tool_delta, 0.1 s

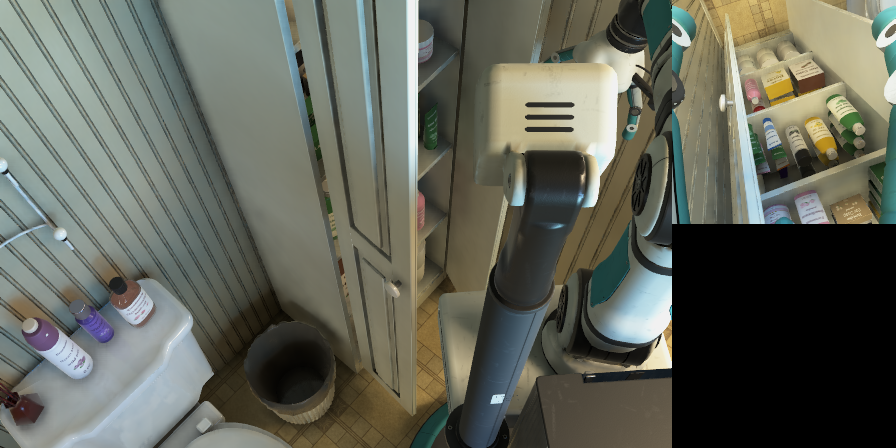R 296 888 722, -27 96 -3, -89 -24 38, 158, tips 0 -90 147, 85 -28 147, 53 73 147, -53 73 147, -85 -28 147. Camera 2146, -8 85 51, 100 10 0

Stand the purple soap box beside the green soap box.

R511512513491505513500
